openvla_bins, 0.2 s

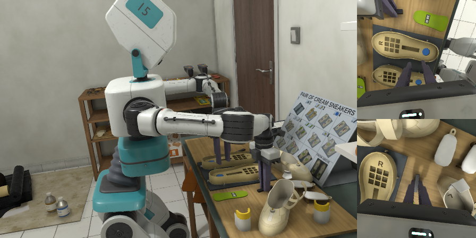R 330 256 1147, 11 95 29, 33 24 -91, 13. L 188 171 1269, 11 95 29, -88 23 -42, 34. Base. Camera 635, -10 -95 -29

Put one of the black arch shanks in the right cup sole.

125 117 127 128 130 129 19 141 119 154 122 80 113 67 128 128 128
